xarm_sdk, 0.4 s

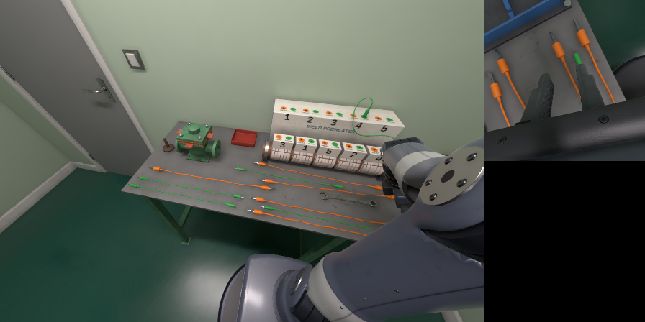R 346 -275 987, -10 -54 -84, -98 18 1, 30. Base. Head 12 48. Camera 17 170 1453, 65 14 -74, 21 -98 0
arm.set_servo_cartesian([346.1, -274.9, 986.9, 179.6, -33.4, -100.1])
arm.set_gripper_position(232)
base.move(0.0, 0.0, 0.0)
head.move(12.0, 48.0)

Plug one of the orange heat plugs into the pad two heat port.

arm.set_servo_cartesian([342.0, -300.7, 908.4, 180.1, -39.5, -92.6])
base.move(0.1, 0.0, 0.0)
